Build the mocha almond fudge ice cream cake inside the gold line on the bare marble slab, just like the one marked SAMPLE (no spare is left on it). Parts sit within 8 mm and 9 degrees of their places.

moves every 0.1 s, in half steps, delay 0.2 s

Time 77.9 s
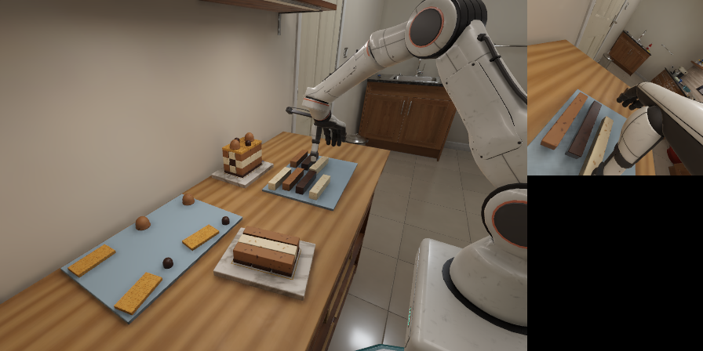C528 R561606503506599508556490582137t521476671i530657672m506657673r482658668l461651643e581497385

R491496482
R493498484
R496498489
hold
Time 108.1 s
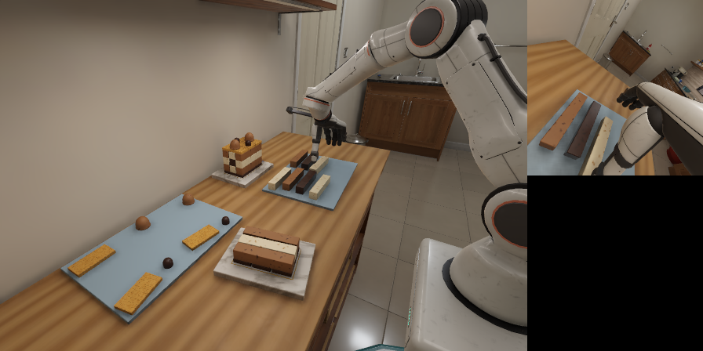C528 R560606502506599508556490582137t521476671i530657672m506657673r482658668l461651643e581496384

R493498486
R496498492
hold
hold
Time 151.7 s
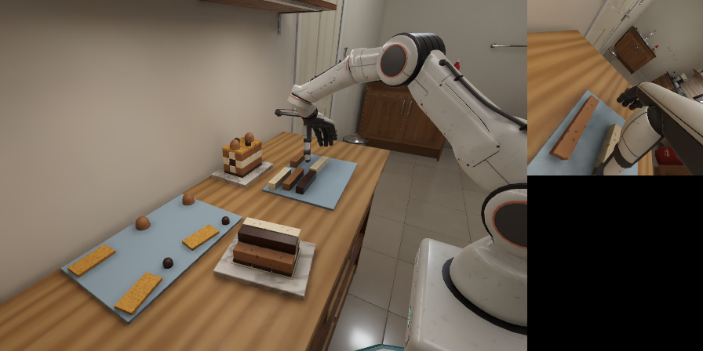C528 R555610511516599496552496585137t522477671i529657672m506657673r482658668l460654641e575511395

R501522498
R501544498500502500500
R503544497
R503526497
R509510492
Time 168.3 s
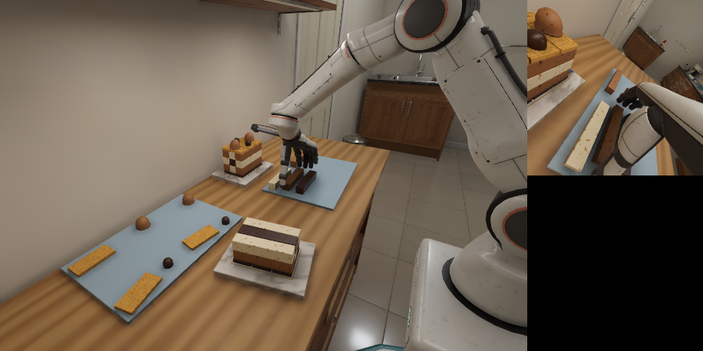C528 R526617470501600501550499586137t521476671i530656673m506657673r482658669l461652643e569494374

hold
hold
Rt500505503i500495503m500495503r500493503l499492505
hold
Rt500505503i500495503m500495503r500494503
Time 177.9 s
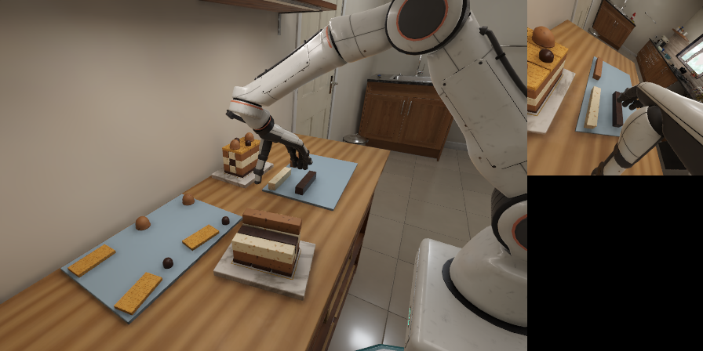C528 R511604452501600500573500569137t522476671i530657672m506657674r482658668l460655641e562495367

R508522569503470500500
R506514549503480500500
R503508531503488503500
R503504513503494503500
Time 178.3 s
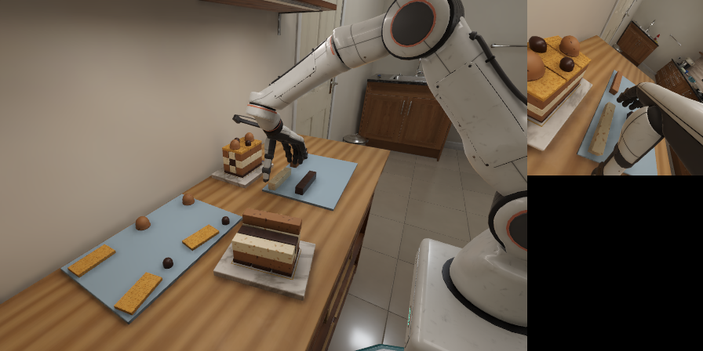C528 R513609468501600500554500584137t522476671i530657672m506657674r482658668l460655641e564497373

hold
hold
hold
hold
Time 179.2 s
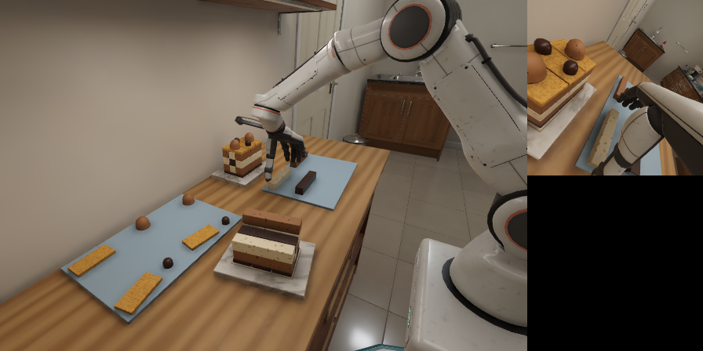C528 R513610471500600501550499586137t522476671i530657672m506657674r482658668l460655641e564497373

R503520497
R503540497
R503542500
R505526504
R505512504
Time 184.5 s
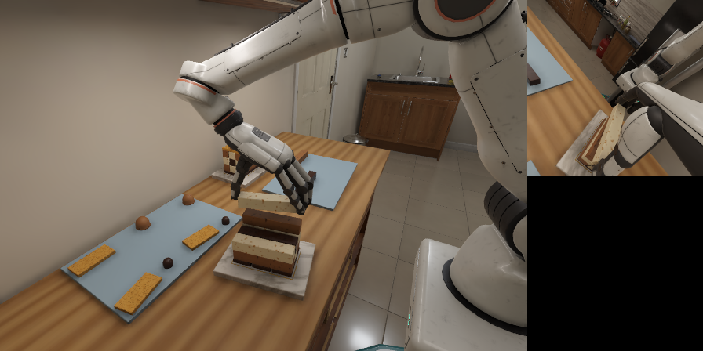C528 R500586376501600501597500475137t522481673i530649677m506645678r482643672l461641649e559489346

R503504484
hold
hold
R502498501
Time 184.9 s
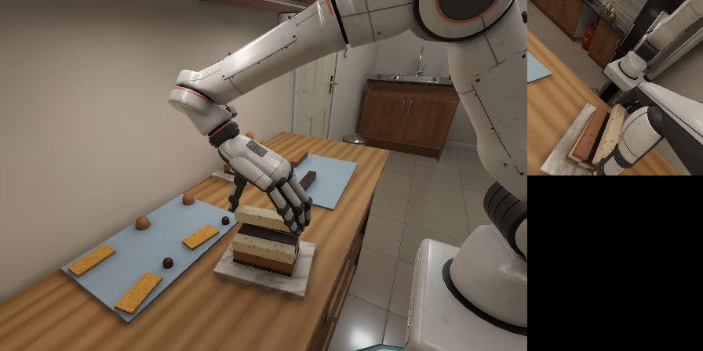C528 R499589369501600500594499466137t520481673i530648677m506645678r482643672l460642649e558489345

R502502501t501503500
R505516504
R506532505
R506534505501500498500
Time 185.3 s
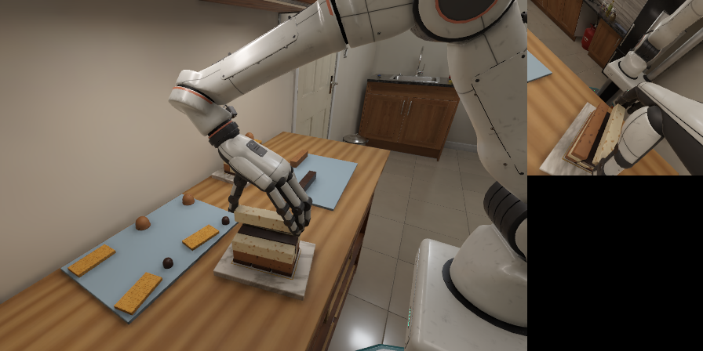C528 R499590369501600500594499466137t521481673i530648677m506645678r482643672l460642649e558490346

R505528504
R505520504
R505512504
hold
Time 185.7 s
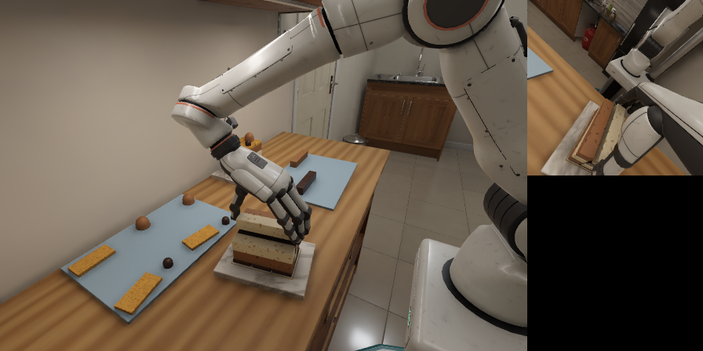C528 R500597370502600500594498466137t522481673i530648677m506645678r482643672l460642649e555491347

hold
R503498500t498503501m500496500
hold
hold
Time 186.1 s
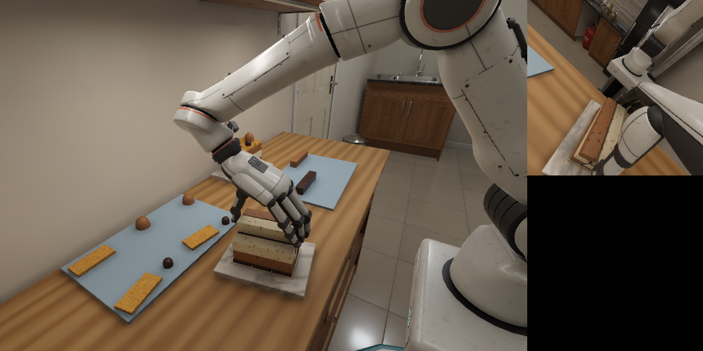C528 R500598371502600500594498466137t522481673i530648677m506645678r482643672l460642649e555491347

hold
hold
R504498501
hold
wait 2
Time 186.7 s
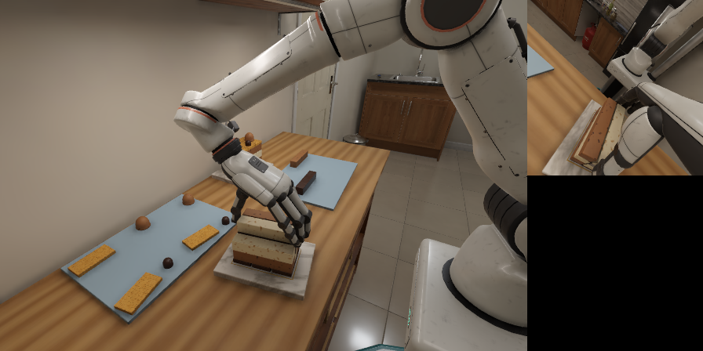C528 R500598371502600500594499466137t521481673i530648677m506645678r482643672l460642649e556491347

R503500500t499502500i500499500m500498500
Rt500501500i500499500m500500501
Rt500499499i500501499m500501500r500501500l500501499
Rt500498499i500502499m500502500r500502500l500502499
Rt500497499i500503499m500502500r500503500l500503498
R503494500t500497498i500504498m500503499r500504500l500504498
R503488500t500497498i500505497m500508496r500508499l500507496
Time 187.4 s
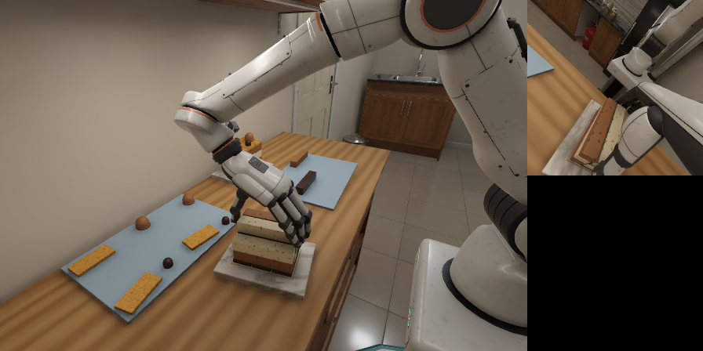C528 R500598371502600500594499466137t521479672i530649676m506647678r482644672l460644648e555491347

R502480501t500499499i500505497m500509495r500512496l500508495
R503470505t500500501l500506496
R507460511500496500500r500506497l500504497
R511458530500490500500i500501500
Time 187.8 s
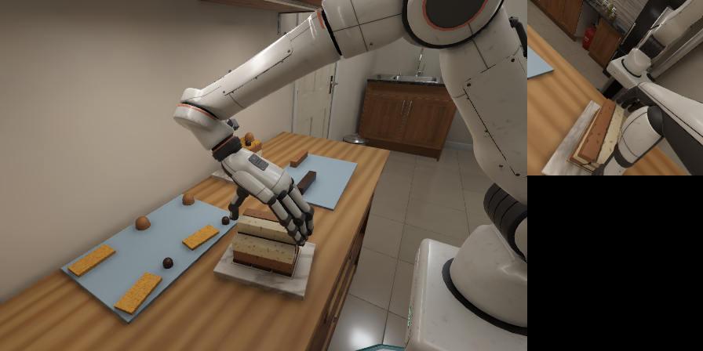C528 R500595371502600500594499466137t521476670i530655673m506655674r482654670l460651643e557490347

R515464551500486500500
R520476576500480500500
R525486596500476500500
R528498604500472500500
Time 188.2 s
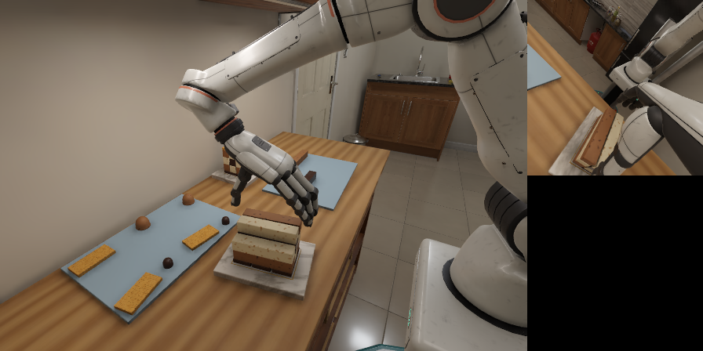C528 R503587379501600500597499474137t521476671i530656673m506657673r482658668l460654641e560489348

R528508604503472500500
R530514605503472500500
R527516605503470500500
R527518605503470500500
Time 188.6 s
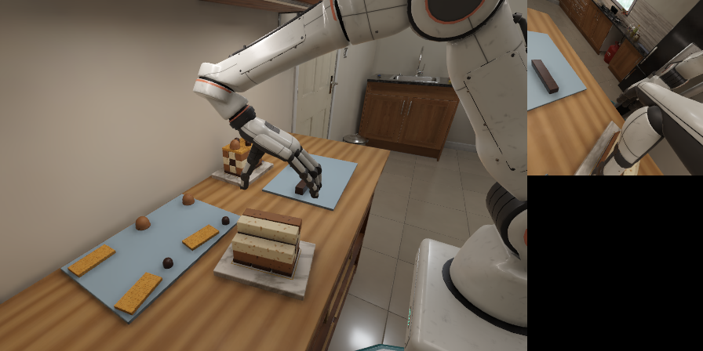C528 R508587402501600500600499495137t521476671i530656673m506657673r482658668l460654641e561490354

R528520604503472500500
R528520604503472500500
R529518607503472500500
R529520607502472501500
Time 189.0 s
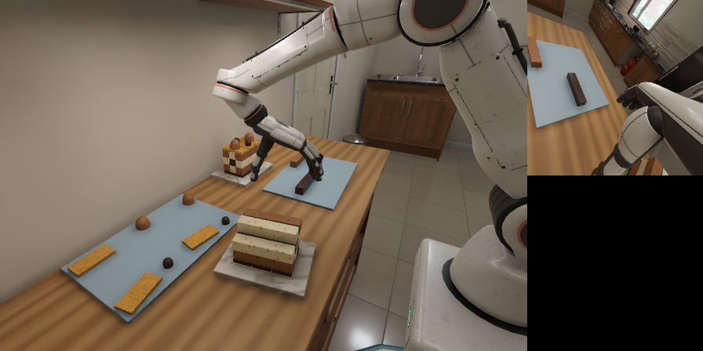C528 R514592425501600499599499517137t521476671i530656673m506657673r482658668l460654641e562492361

R527520603503472503500
R527518605504470501500
R527518605503470500500
R526520604502472501500
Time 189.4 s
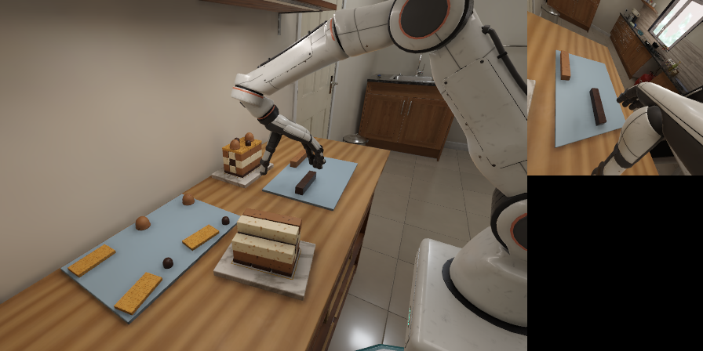C528 R520596448501600499592499538137t521476671i530656673m506657673r482658668l460654641e564494368

R527520605503472503500
R527520603504472501500
R528520604504472501500
R526520604503472503500
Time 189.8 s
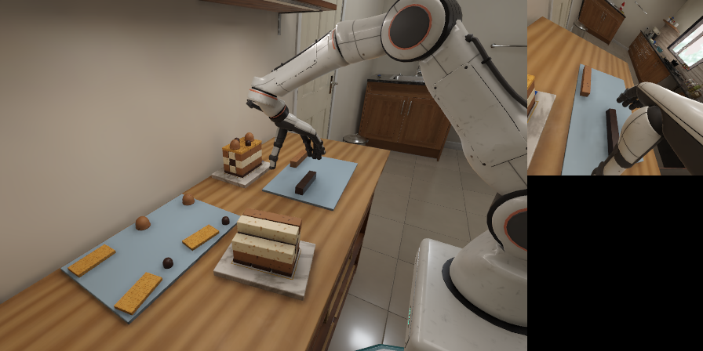C528 R527600471501600499582500558137t521476671i530656673m506657673r482658668l460654641e566499377

R526518604503472503500
R527518603504472501500
R525520601504472501500
R523518594503474503500
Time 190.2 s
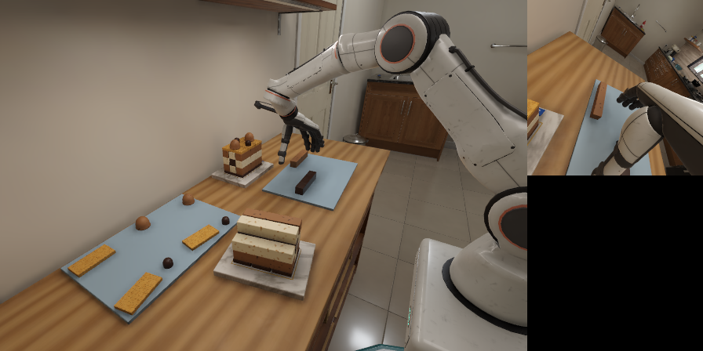C528 R533605495501600499567500574137t521476671i530656673m506657673r482658668l460654641e569506388

R521516585503476503500
R516510562506484502500
R508506538506490502500
R503502515
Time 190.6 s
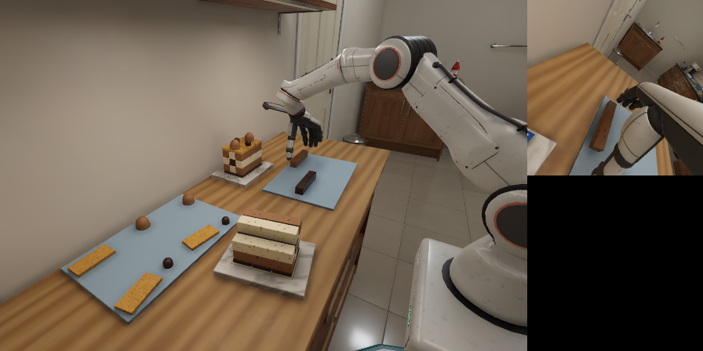C528 R538609514501600499552500585137t521476671i530656673m506657673r482658668l460654641e572515397

R500500503
hold
hold
hold
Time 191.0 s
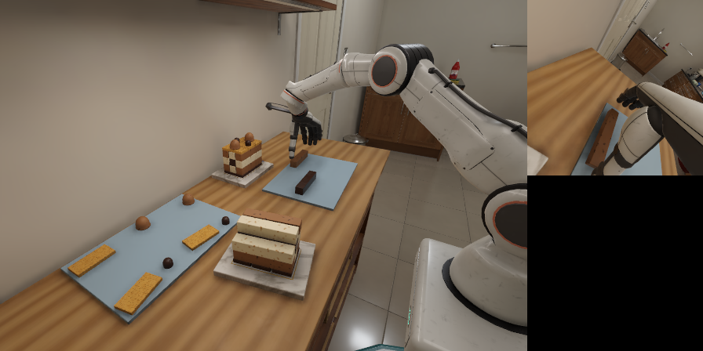C528 R539610518500600501549499587137t521476671i530656673m506657673r482658668l460654641e572516397

R500498497500500500500
R498508496
R496530492
R498540493
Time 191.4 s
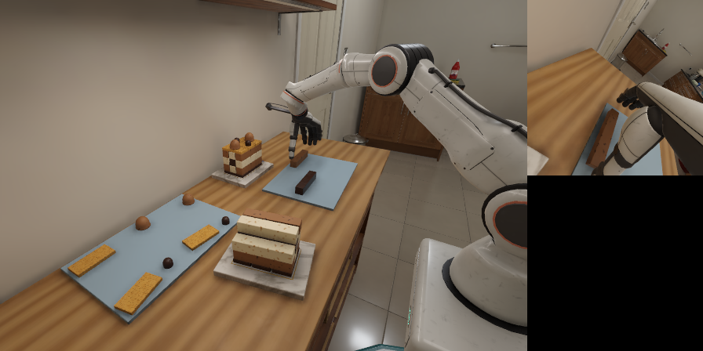C528 R538610518500600501550499587137t521476671i530656673m506657673r482658668l460654641e572516398

R503534500
R503516503
R503504500
hold
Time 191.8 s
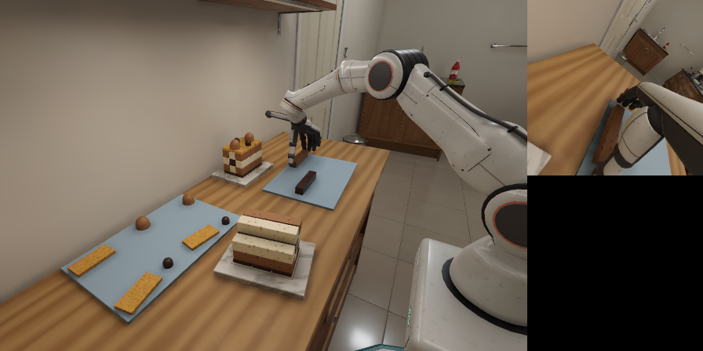C528 R538618518500600501549499587137t521476671i530656673m506657673r482658668l460654641e571519399

hold
hold
hold
R498496496
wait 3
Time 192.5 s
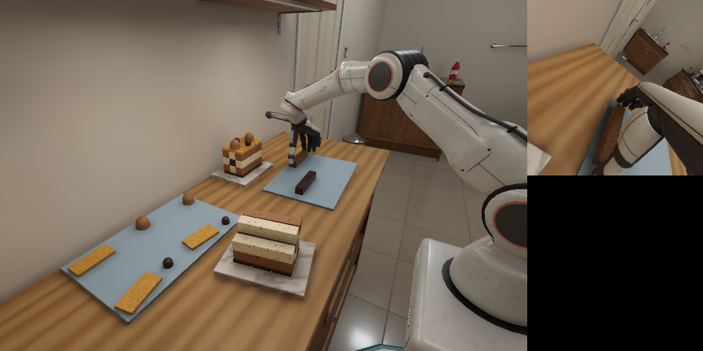C528 R538618518500600501550499587137t521476671i530656673m506657673r482658668l460654641e571519399

Rt500506503i500494503m500495503r500494503l500495504
hold
Ri500494503m500495503
Ri500496502m500495502r500495502l500495503
Rt500498499i500496502m500495502l500495503
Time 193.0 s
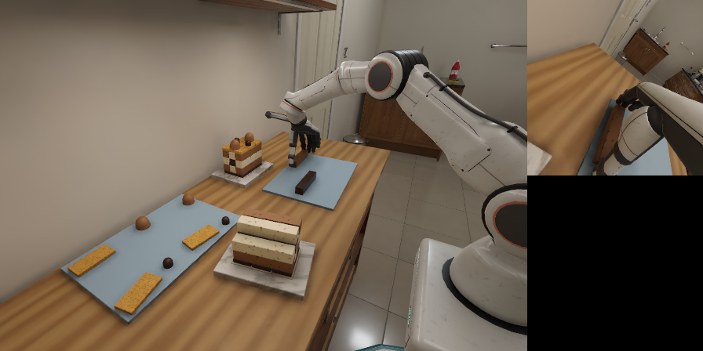C528 R538618518500600501550499587137t521481674i530651675m506652676r482652671l460649644e571519399

Rt500498499i500501500m500495501r500496501
Rm500496500r500495500
Rm500495500r500494500
Rt500502501i500498501m500499500r500496500l500498501
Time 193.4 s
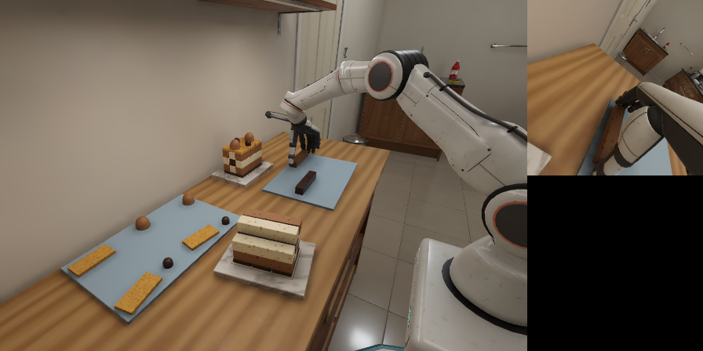C528 R538618518500600501550499587137t521479673i530651676m506647678r482647672l460645647e571519399

Rt500507502i500496501
Rt500510503i500494502m500499501
Ri500496501
hold
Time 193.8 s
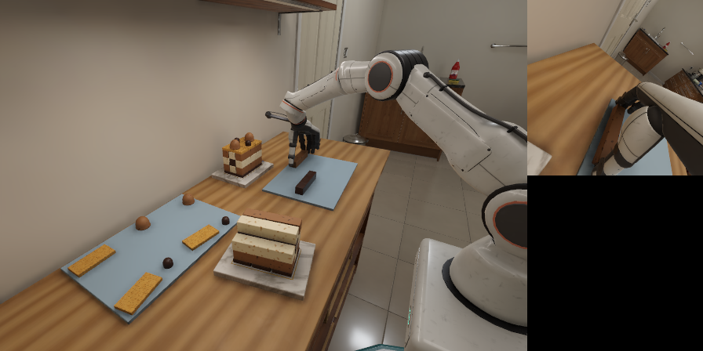C528 R538618518500600501550499587137t521481673i530649677m506646678r483643672l460643648e571519399

hold
R501492498
R501482496
R499466494
R499452489500502500500
R493448471500508500500
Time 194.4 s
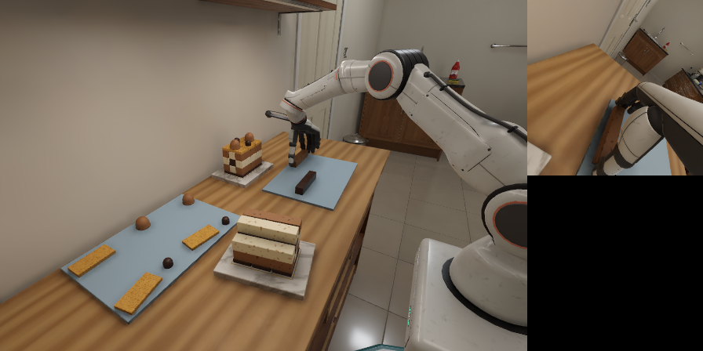C528 R538616517500600501550499587137t521480673i530649677m506646678r483643672l460643648e571517398

R489456447500512500500
R481464422500518500500
R477472406498524499500
R474476396498526499500
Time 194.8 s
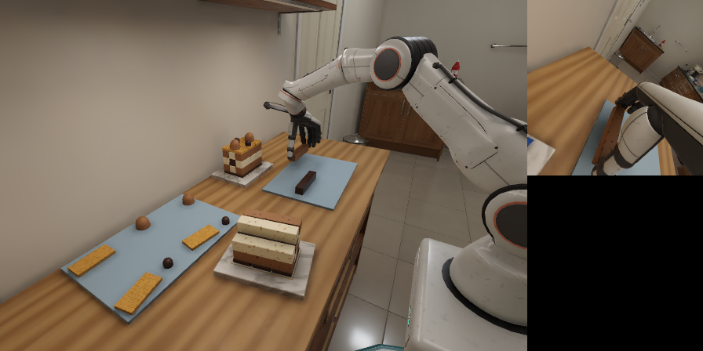C528 R536606510500600501556499583137t521481673i530649677m506646678r483643672l460643648e571509391

R476478394498526499500
R475476392498526499500
R474476393497526497500
R476478394496526499500
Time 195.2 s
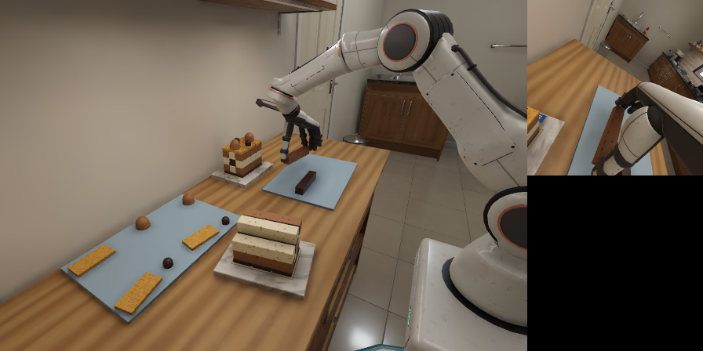C528 R530601487500600502571498570137t521481673i530648677m506646678r482643672l460643648e568500380

R476478394496528499500
R476478394496528499500
R474478396497526500500
R474478393497526500500
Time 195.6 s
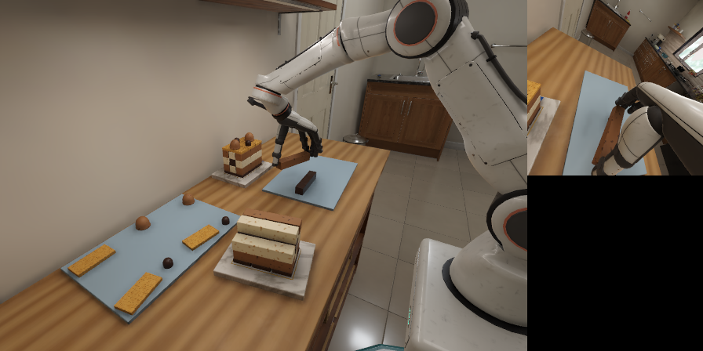C528 R524596465500600502584499554137t521481673i530648677m506646678r482643672l460643648e566494370

R474478393496526499500
R474480396496526499500
R474480396497526500500
R476478397497526500500
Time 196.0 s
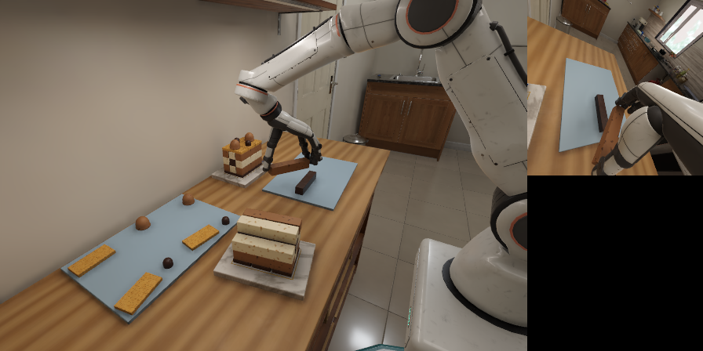C528 R518592441500600502593499536137t521481673i530648677m506646678r482643672l460643648e564491362

R477478396496528499500
R476480394496528499500
R474478396497526500500
R474480396497526500500
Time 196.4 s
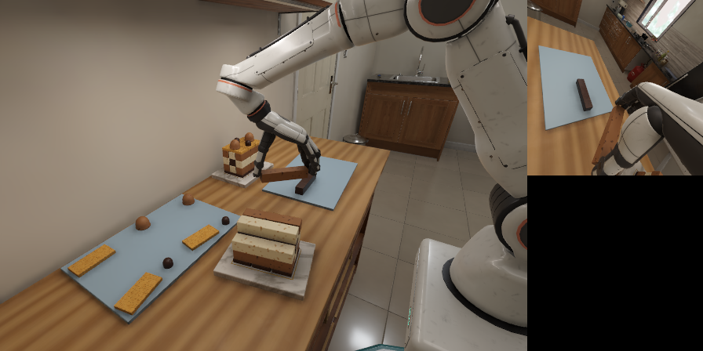C528 R512587419501600501599499516137t521481674i530648677m506646678r482643672l460643648e563489355

R476484394497528500500
R474488393497528500500
R474494396497526500500
R476502394497526500500
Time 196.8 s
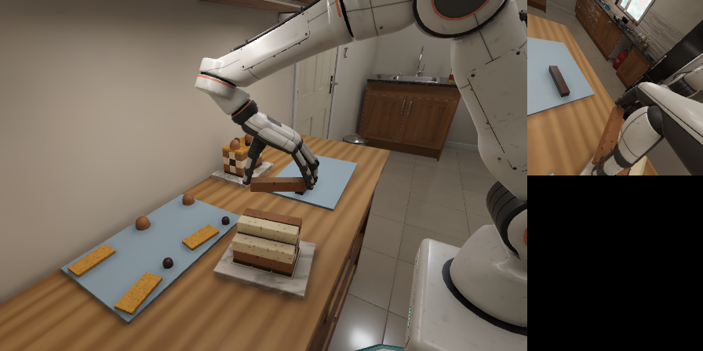C528 R506583396501600501600499496137t521481674i530648677m506646678r482643672l460643648e562488349

R477510396497526500500
R480516405497524500500
R481520417497522500500
R486516439497516500500
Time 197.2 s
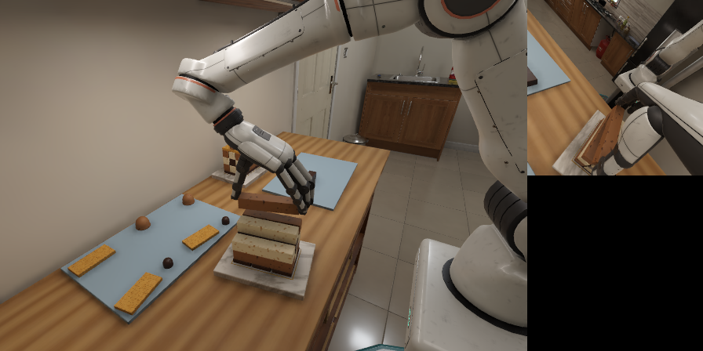C528 R500585373501600501597499477137t521481674i530648677m506646678r482643672l460643648e559488344

R494510464496508502500
R500504484497504503500
R503500497
hold
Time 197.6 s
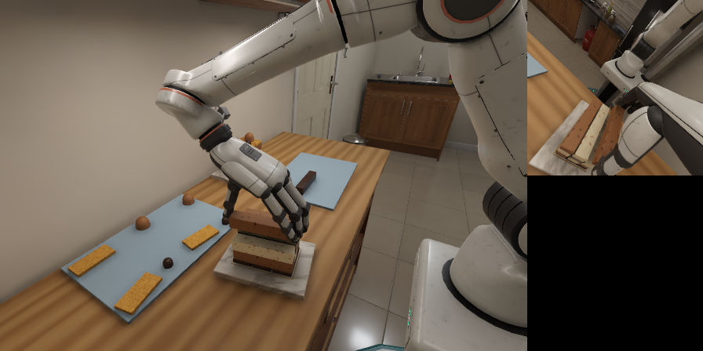C528 R497588361502600501594499467137t521481674i530648677m506646678r482643672l460643648e557489343

R502498501497500500500
hold
hold
hold
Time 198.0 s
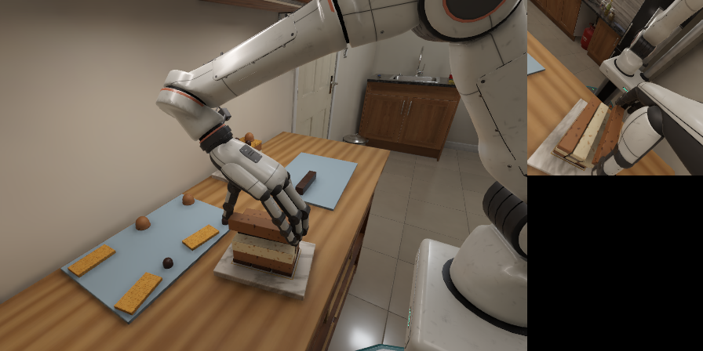C528 R497588361501600500594499466137t521481674i530647677m506646678r482643672l460643648e557489343

hold
R506498502
hold
hold
R504498501
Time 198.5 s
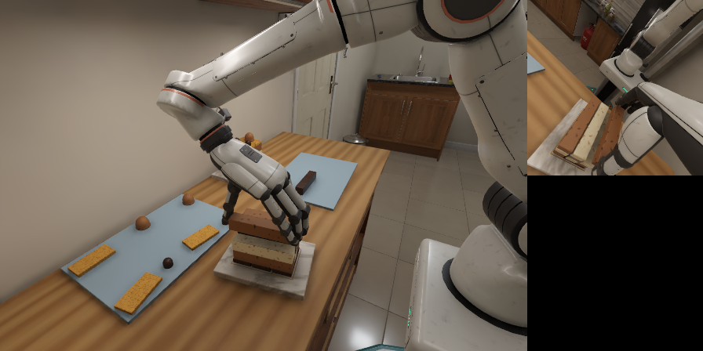C528 R497588361501600500594499466137t521481674i530647677m506646678r482643672l460643648e557489343

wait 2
R502516501504500498500
R503534503507502498500
R504538501
R506528502503500500500
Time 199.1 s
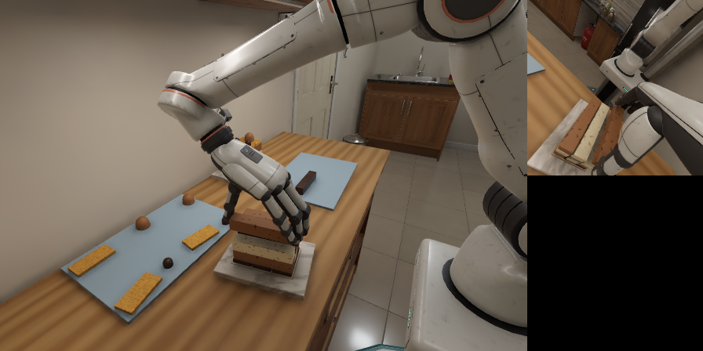C528 R497591362502600502594499466137t521481674i530647677m506646678r482643672l460643648e556490343

R505518504
R503512503
hold
R503504503
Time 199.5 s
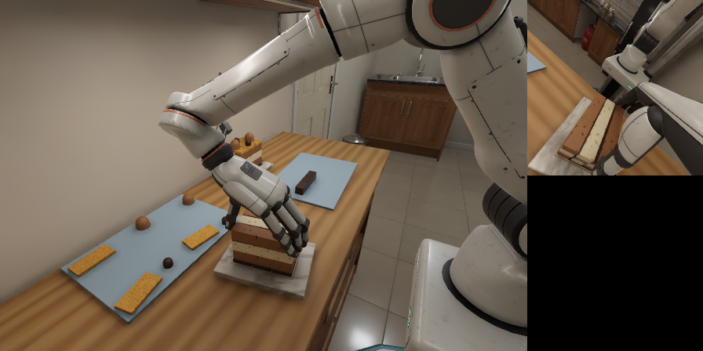C528 R498597362503600504594498465137t521481674i530647677m506646678r482643672l460643648e554492343

hold
hold
Rt500506501i500499500
R504500501t500502501i500500501m500499500
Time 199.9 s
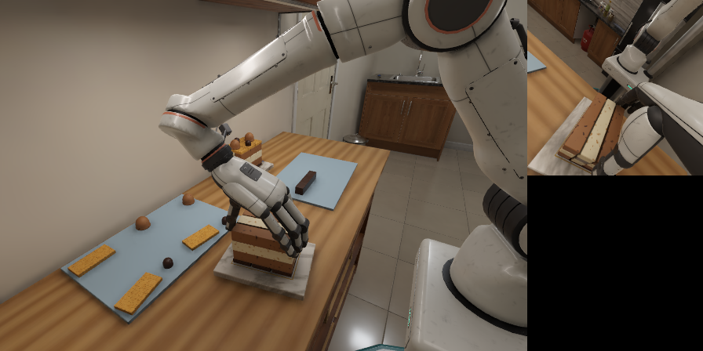C528 R498597363504600503594498465137t522481674i530648677m506646678r482643672l460643648e554492343

R504500501500500503500t500499500i500501500m500501500r500501500
Rt500499500i500502499m500502500r500502500l500502499
Rt500499500i500503499m500503500r500503500l500503498
R503494500t500499500i500503499m500503499r500503500l500503498
R502482501t500496499i500511495m500506497r500507499l500507496
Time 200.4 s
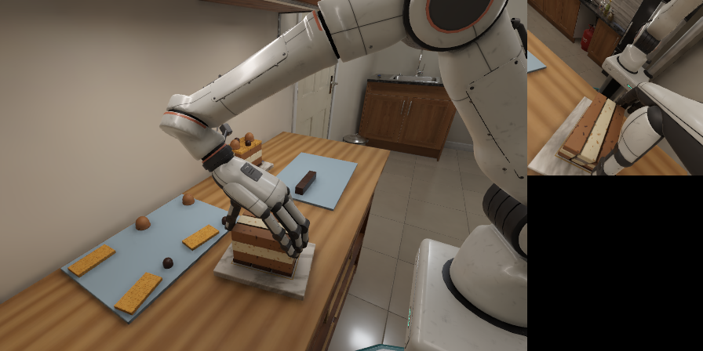C528 R498597363503600503594498465137t521478673i530648677m506648678r482645672l460644647e554492343

R502468501t500492496i500507496m500511494r500512496l500512492
R503458500t500494496i500505496m500508495l500511493
R503454500t500498498m500503498r500506497l500505496
R503460500t500504500l499503498
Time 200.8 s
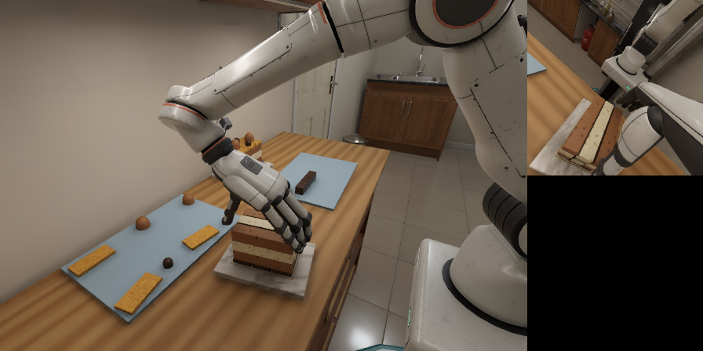C528 R498592363503600503594499466137t521471670i529653675m506657673r482656669l461653642e556490343

R503472500t500505502i500502499m500499501l499500500
R502486501t500503501
Rl500499500
Rt500501500
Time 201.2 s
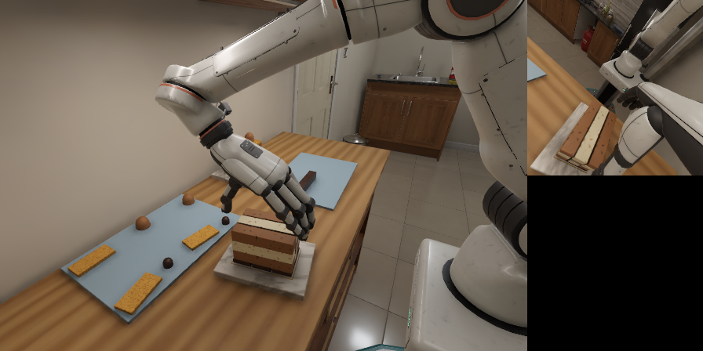C528 R498585362502600503594499466137t521476671i530657672m506657674r482658668l460655641e558489342

hold
Rl500501500
Rt500501501i499499501m500490501r500498500
Rt500503502i496496502m500455495r500468503l501488507
Rt500506504i493493503m501421469r501422484l504450512
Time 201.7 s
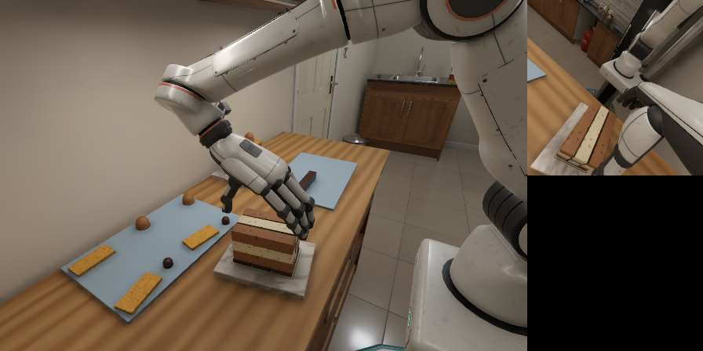C528 R498585363503600503594499465137t521477671i530657672m506657674r482658668l460655640e558489342

Rt500507504i493493503m503421438r503409448l509409485
Rr503436428l509416442
Rm502484469r503475447l508454434
Rm500497490l502491458
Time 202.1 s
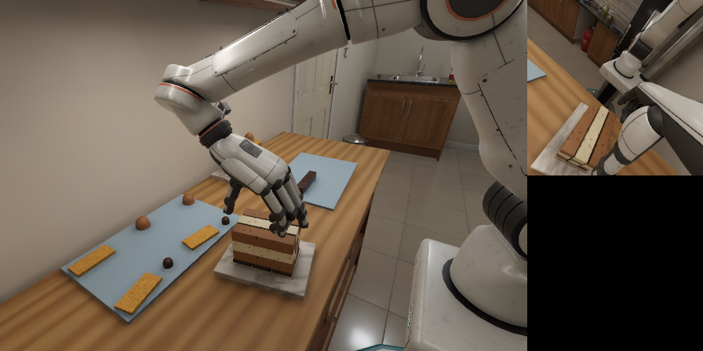C528 R498585363503600503594499465106t521482674i522650676m508569629r484568636l463579643e558489342

Rm500499492r500499496l500501488
Rt500507501i500497501r500500494l500501497
R497498503500496500500t500513501i500492502r500501495
R491496508500490500500t500516501i500489502l500500499
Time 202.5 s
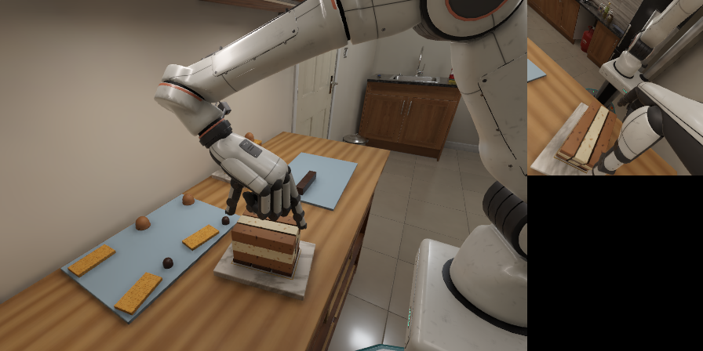C528 R498585363503600503594499465100t521485675i521649676m508562608r486556599l470555586e558489342

R479496513500482500500t500511500i500488501
R469494519499474502500i500490500
R462496523499468502500t500504500i500497500m500500499r500500499l501500499
R457494527500466500500t500508501i500494501m500500496r500500496l501501497
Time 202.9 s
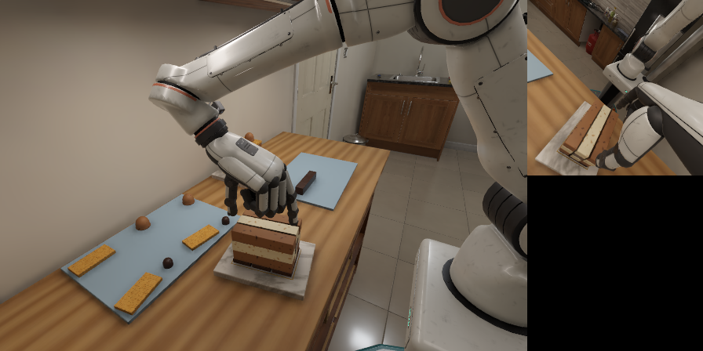C528 R494585365502600503597499475076t521502677i522635678m509562606r486557594l469555585e554491342

R456496528500466500500t500500501i500498500m500499500r500500499l501500500
R456498528500464500500t500498500m500500501r500500501l500500501
R457500527500464503500
R456500526500464503500
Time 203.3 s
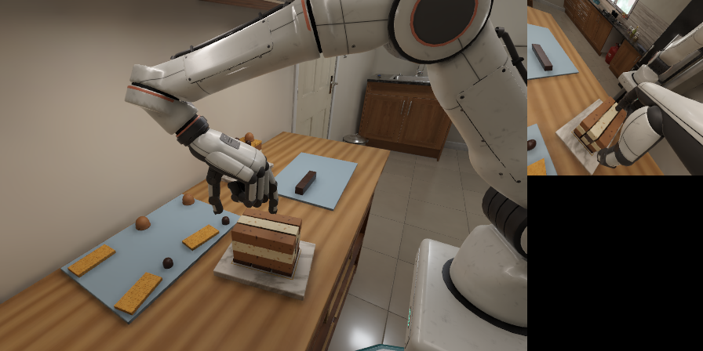C528 R484584371502600502600498501069t521505677i522629679m509561604r486557592l470556583e547497342

R454498527502464501500
R454500527500464500500
R456502528499464502500
R457508527500466503500
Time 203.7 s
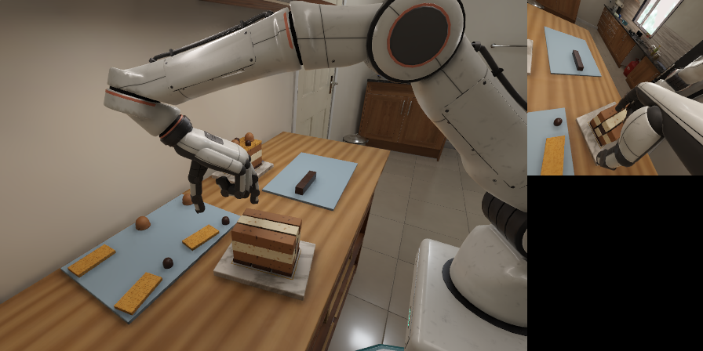C528 R473584377502600502596498529072t521503677i522630678m509562605r486557594l470556585e542503342

R457524527500466503500
R458544525500466503500
R461566525500468503500
R464582522500470503500
